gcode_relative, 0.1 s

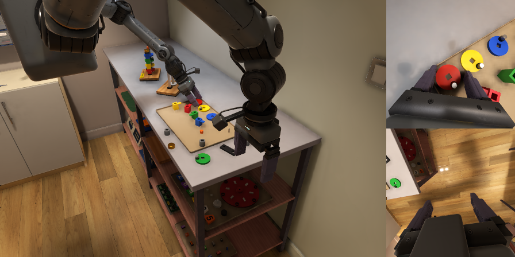R 346 -524 259, 0 0 -100, 0 -100 0, 94. L 555 206 22, 42 -35 -84, -63 -77 0, 66. Base. Camera 26 -896 686, 34 75 -57, 90 -43 -3

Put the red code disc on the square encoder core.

T2 G91 G1 X0.0 Y0.0 Z0.0 A0.0 B0.0 C0.0 S26.2
